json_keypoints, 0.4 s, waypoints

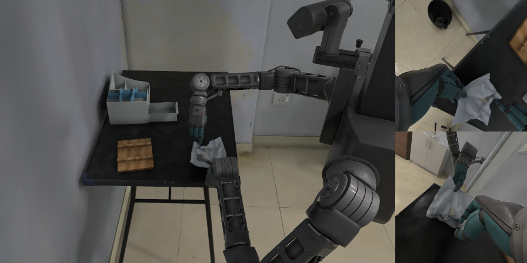R 550 -168 826, -8 11 -99, -20 97 13, 9, tips 15 29 124, 15 64 125, 6 43 75, -10 40 67. L 451 -35 826, 27 -93 -26, -13 -30 94, 0, tips 18 -46 125, 22 -57 128, 5 -39 121, -13 -47 122. Base. Camera 175 897 1737, 27 -74 -61, -94 -35 2
{"right": {"points": [559.9, -181.5, 944.8, 553.0, -182.4, 824.1, 547.0, -154.0, 827.8], "thumb": [15.1, 29.3, 124.4], "index": [15.4, 63.7, 125.0], "middle": [6.2, 43.5, 74.6], "ring": [-10.0, 40.1, 66.6]}, "left": {"points": [418.6, 76.3, 856.7, 450.0, -38.0, 835.5, 452.6, -32.0, 816.6], "thumb": [18.4, -46.3, 124.8], "index": [22.2, -57.5, 127.6], "middle": [4.9, -38.6, 121.1], "ring": [-13.0, -46.7, 121.7]}, "base": [0.0, 0.0, 0.000]}

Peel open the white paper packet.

{"right": {"points": [558.0, -179.7, 930.9, 551.1, -180.8, 810.2, 545.1, -152.2, 813.9], "thumb": [15.3, 28.9, 124.1], "index": [15.1, 64.3, 125.1], "middle": [6.2, 43.3, 74.6], "ring": [-10.0, 40.2, 66.7]}, "left": {"points": [418.5, 76.1, 856.7, 449.9, -38.2, 835.5, 452.5, -32.2, 816.6], "thumb": [22.5, -91.5, 95.1], "index": [17.6, -21.4, 109.4], "middle": [5.8, -33.9, 118.1], "ring": [-12.9, -46.5, 121.6]}}
